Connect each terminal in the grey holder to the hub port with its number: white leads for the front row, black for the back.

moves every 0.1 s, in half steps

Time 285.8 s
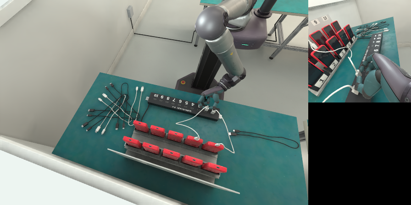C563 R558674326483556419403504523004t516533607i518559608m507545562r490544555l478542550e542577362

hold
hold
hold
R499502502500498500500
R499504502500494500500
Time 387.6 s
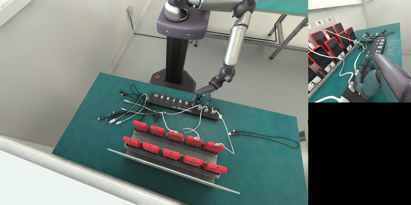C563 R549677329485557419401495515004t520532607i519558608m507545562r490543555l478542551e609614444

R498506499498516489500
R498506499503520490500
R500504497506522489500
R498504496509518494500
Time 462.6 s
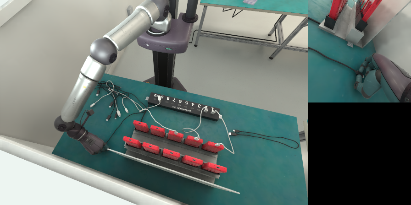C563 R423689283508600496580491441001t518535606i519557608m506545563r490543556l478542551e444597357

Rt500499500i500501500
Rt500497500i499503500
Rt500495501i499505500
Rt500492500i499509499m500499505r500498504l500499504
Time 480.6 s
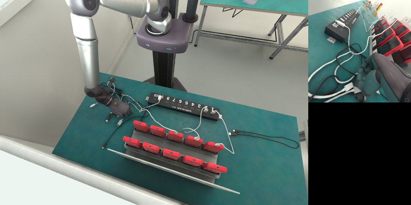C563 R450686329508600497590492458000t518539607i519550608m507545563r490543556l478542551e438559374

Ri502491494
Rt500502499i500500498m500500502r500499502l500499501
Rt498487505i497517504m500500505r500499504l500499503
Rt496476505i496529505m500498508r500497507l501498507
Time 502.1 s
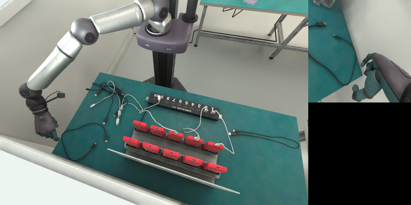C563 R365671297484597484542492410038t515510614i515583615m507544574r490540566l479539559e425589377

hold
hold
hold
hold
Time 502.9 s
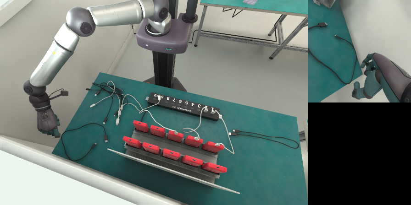C563 R367670301480596482539491408024t516520608i517573609m507544574r490540566l479539560e425578380

R557488599494520518500t501506498i501494499e498370590
R568494617493524520500t501505500i501495500
R577500629495524521500t501505500i500498500
R576502620496522519500t499499499i500496499m500500499
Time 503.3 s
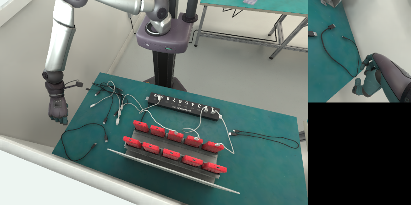C563 R375668317468593481529490405014t517527607i518567608m507544574r490540566l479539560e424559396

R564504599498516516500t500501500i500498500m499500500e463484662
R551504575501512513500t500502500e457524662
R543508559501508508500m500500501
R537504554502508507500t500502499i500496499m501500500e450626699
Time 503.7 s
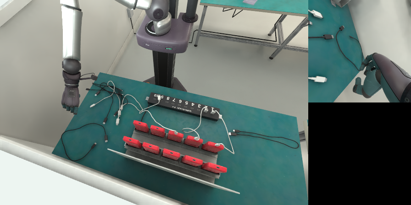C563 R383669330460590483521491403011t517528607i518565608m506544574r490540566l479539560e417560422

R538500560501508508500t500499500i500499500e464658707
R545494580497514515500t501500500e492684713
R553494601495520521500m499500500e524688704
R558494617494526525500t500501500i500501500
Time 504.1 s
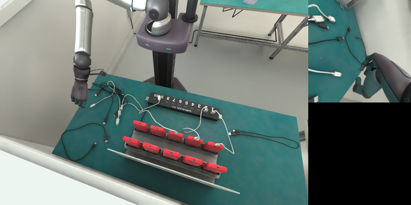C563 R390671341455588486516493402010t518529606i518564608m507543574r490540566l479539560e414585453

R556492613494526525500
R541492580496520519500
R525494543
hold
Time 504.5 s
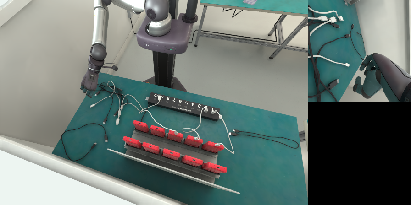C563 R396669356444582490506491401009t517529606i518565608m506543574r490540566l479539560e422604473

hold
hold
hold
R507466515500492500500t500501500i500499500
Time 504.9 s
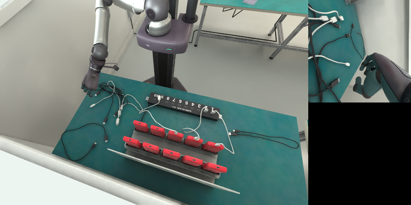C563 R397670356443582490505492400009t517529606i518565608m506543574r490540566l479539560e423605474

R509432529500484500500t500504499i500496499m500500499r500500499l500500499
R512400538500472500500t500502499i500498499m501500500r500501500l500499500
R512390538500464500500t501505498i501495498m500500498r500501498l500500498
R510398530500462500500t500499500i500499500m500500501r500500501l500500501
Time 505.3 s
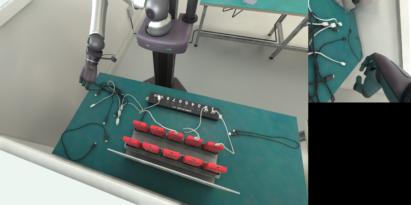C563 R398658361445582484516492402005t518533605i518562607m506543573r490541565l479539559e426583477

R506410522500466500500t500502499i500497499m500500499r500500499l500501499
R504420515500470500500t499498502i499502502m500500502r500500501l500500501e582250379
R501420513498468499500i500502501r500500501e593272350
R498416513497464500500t500498501e595314351
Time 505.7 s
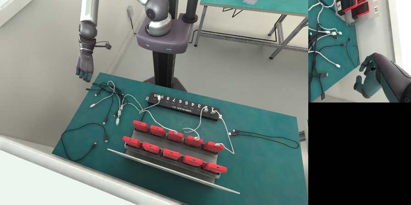C563 R399646363449582475534492406005t517532606i518562608m506543574r490541566l478539559e437546464

R499430512497468500500i500501500
R503454510500478500500
R504478505
hold
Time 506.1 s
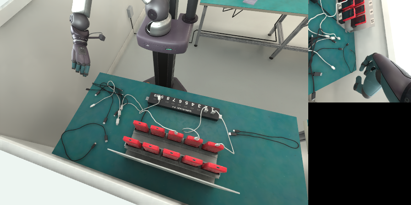C563 R399638364452582467546492412006t518532606i518563608m506543574r490540566l478539559e446531450

hold
hold
R502500501
B497504500
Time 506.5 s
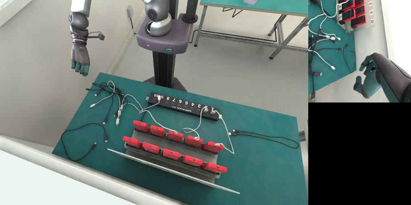C563 R399637364453582467547492412006t518532606i518563608m506543574r490540566l478539559e446530450

B489513500
B479524500
B470535500
B464543500
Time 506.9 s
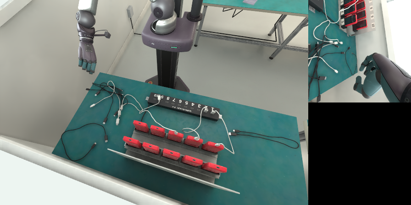C563 R409637369453582467547492412006t518532606i518563608m506543574r490540566l478539559e457530454

B460547500
B459548500
B461545500
B466540500
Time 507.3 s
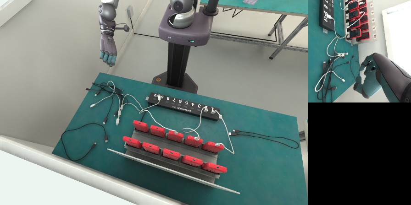C563 R433637379453582467547492412006t518532606i518563608m506543574r490540566l478539559e480530464

B474531500
B483521500
hold
hold
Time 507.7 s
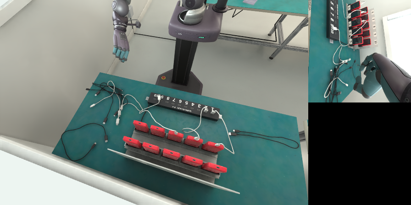C563 R445637384452582467547492412006t518532606i518563608m506543574r490540566l478539559e491530469

hold
hold
hold
hold
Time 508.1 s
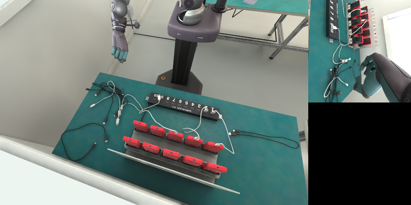C563 R443637384453582467547492412006t518532606i518563608m506543574r490540566l478539559e491530469

R502500487502512494500
R501504471505524486500
R503514455508534479500
R502524447509540477500
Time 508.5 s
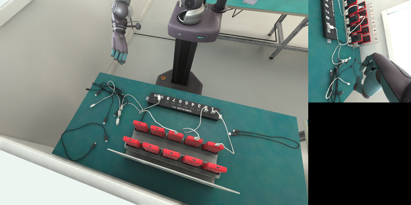C563 R444638381455585473538491408006t518532606i518563608m506543574r490540566l478539559e490530466

R503534442508542476500
R501540441506544475500
R502546440505544474500
R502550440505544474500e415588514
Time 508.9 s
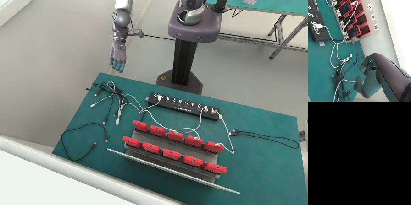C563 R444644373462591486516491402006t518532606i518563608m506543574r490540566l478539559e484533460

R504556441503544472500e398622537
R501556444500544473500
R499556447497544473500
R499556447496544475500
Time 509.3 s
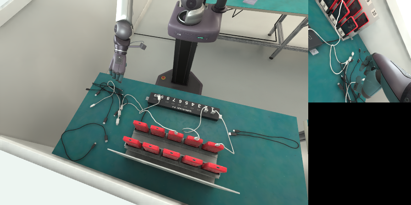C563 R445653364474596494492492401006t518532606i518563608m506543574r490540566l478539559e469552464

R498560449493544475500
R500562450493544475500
R500566456491544476500
R501568461491544476500
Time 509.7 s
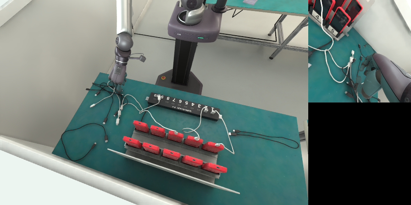C563 R445663356486599496468492406006t518532606i518563608m506543575r490540566l478539559e460570462

R502574467489540477500
R501576476490536480500
R502558484492526487500
R502536491
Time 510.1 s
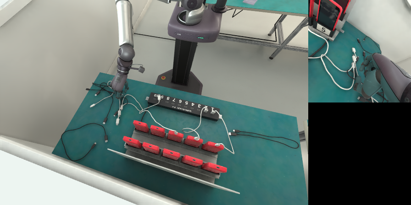C563 R445674352496600493449492414006t518532606i518563608m506543575r490540566l478539559e455586460

hold
hold
hold
hold
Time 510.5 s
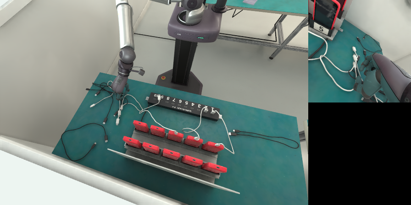C563 R445676351497600492447492416006t518532606i518563608m506543575r490540566l478539559e455589460

hold
hold
R502498501
R500498500
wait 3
R506524502500512500500
R509550502499524502500
R510564500499524502500
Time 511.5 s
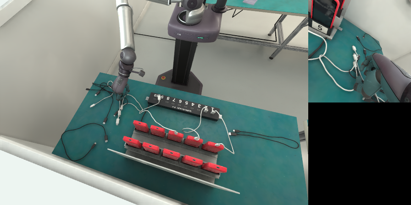C563 R445679351497600492443492418006t518532606i518563608m506543575r490540566l478539559e454592460

R507560500
R504540501
hold
hold
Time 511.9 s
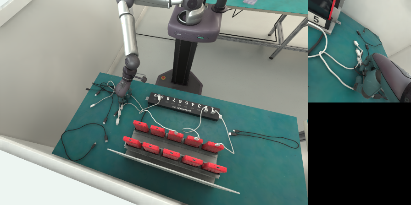C563 R446686351495600492438491422006t518532606i518563608m506543575r490540566l478539559e454601459

Rt500505500i500495500
hold
Ri501495500
Ri501495500
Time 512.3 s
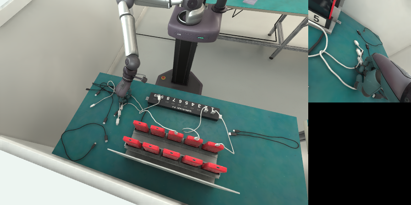C563 R446687351495600492438491422000t518536606i518558608m506543574r490540566l478539559e454602459

Ri501495500
Rt500501500i500495500
Rt500497500i500495499
Ri501495499
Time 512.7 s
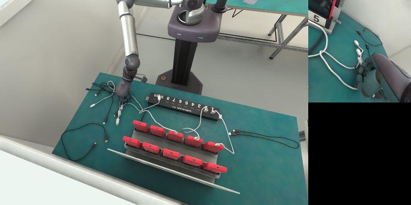C563 R446687351495600492438491422000t517536606i519553608m506543574r490540566l478539559e454602459

Rt500497500i501495498
Rt500501500i500499499
Rt500506498i500496497m500500498r500500498l501500499
Rt501510496i501493495m500500497r500500497l501500497
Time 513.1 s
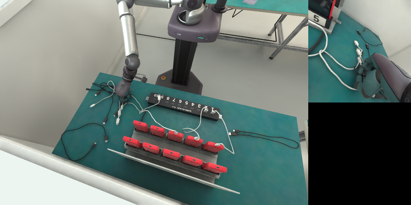C563 R446687351495600492438491422000t518535606i519551607m506543574r490540566l478539559e454602459

Rt501510496i502492495m500500497
Ri502492495m500500497r500500497l501500497
Rt501509496i501491495m500500497r500500497
Rm500500497r500500497l501501498
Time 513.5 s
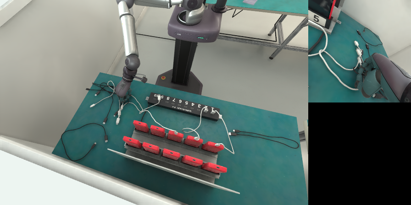C563 R446687351495600492438491422000t518537606i519550607m506543570r490540562l479539556e454602459

Rm500500497r500500497l500500498
Rt501509496i502492494m500500497l500500498
Rm500500497r500501497l500500498
R502494501m500500497l500501498
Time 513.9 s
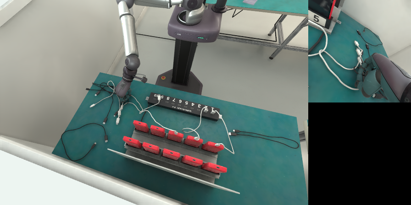C563 R446687351495600492438491422000t518539605i520549607m507543566r491540559l479540553e454602459

R504474501500496500500
R506448502500490500500m500501498r499501498l500501499
R506424502500486500500l500501499
R508412503500484500500m500501499r499501499e507416515
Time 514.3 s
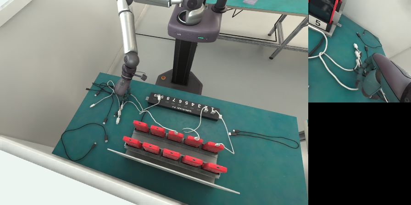C563 R446681351496600492440491420000t518539605i520549607m507544563r490542556l479541551e454596460

R509412502500486500500r500502499
R510414503500488500500l500501500
R514416501500490500500i502491494
R516414499498490499500t501508496
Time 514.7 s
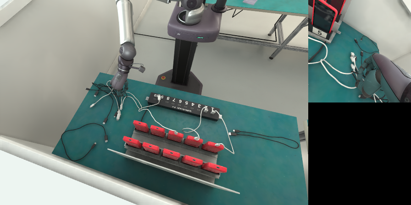C563 R445669352496600492445491417000t517539606i520549607m507545563r490543556l478542551e456584462

R518412499498490499500
R518410499498490499500t503509496e523424509
R518408499500490500500t505511494i502489492e524428511
R522410497498490499500
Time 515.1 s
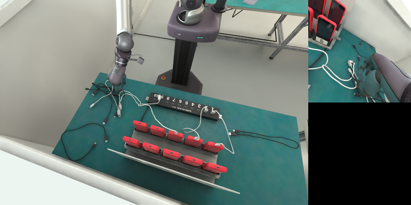C563 R447656352497600491450491414000t514540606i520549608m507545563r490543556l478542551e459572463

R508436503i502490493
hold
hold
Rt504506497i501497497m500500501r500499501l501499501
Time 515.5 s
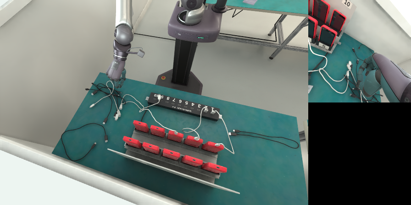C563 R448648352497600491452491413000t514540606i520548607m507545563r490543556l478542551e461567464

R502496501m500500502r500499502
Rt504505498i500498498m500500501r500500501
Rt503501499i499500499m500500499r500501499l500500499
Ri499500499m500500501r500500501l500500501
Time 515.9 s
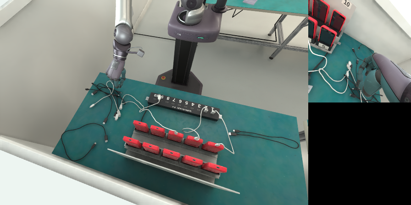C563 R448648352497600491452491413000t515540606i520550607m507545564r490543557l479541552e461566464

Ri500500499m500499502r500499502l500499502
Rm500499503r500499503
Rm500500502r500499502l501499502
Rm500500502
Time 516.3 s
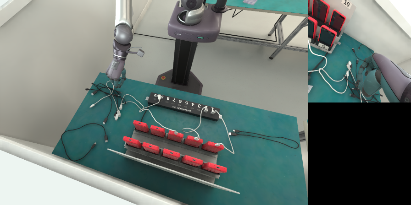C563 R448648352497600491452491413000t516539606i520551607m507544567r490542559l478540554e461566464

Rt501501499
hold
hold
hold
